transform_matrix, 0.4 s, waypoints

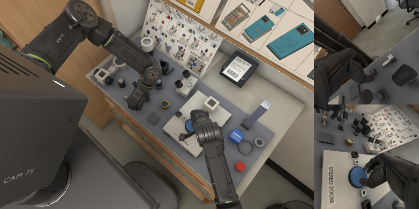R 430 -23 64, 1 0 -100, 70 72 0, 23, tips 12 22 104, 18 58 105, 3 58 105, -10 58 102, -23 60 92. L 338 218 45, -1 4 -100, 100 2 -1, 17, tips 13 -19 105, 13 -60 105, 5 -36 63, -8 -34 55, -18 -33 50. Base. Camera 144 -141 883, 28 32 -91, 68 -73 -5
right matrix: -0.716 0.698 0.005 0.430 0.698 0.716 -0.003 -0.023 -0.006 0.002 -1.000 0.064; gripper: 0.023; thumb: 0.012 0.022 0.104; index: 0.018 0.058 0.105; middle: 0.003 0.058 0.105; ring: -0.010 0.058 0.102; little: -0.023 0.060 0.092
left matrix: -0.022 1.000 -0.007 0.338 0.999 0.022 0.044 0.218 0.044 -0.006 -0.999 0.045; gripper: 0.017; thumb: 0.013 -0.019 0.105; index: 0.013 -0.060 0.105; middle: 0.005 -0.036 0.063; ring: -0.008 -0.034 0.055; little: -0.018 -0.033 0.050
base: 0.000 0.000 0.000

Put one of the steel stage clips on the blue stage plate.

right gripper: 0.024; thumb: 0.012 0.021 0.104
left matrix: -0.014 1.000 0.000 0.337 0.998 0.014 0.054 0.217 0.054 0.000 -0.999 0.030; gripper: 0.007; thumb: 0.013 -0.026 0.105; index: 0.013 -0.052 0.105; middle: 0.006 -0.037 0.062
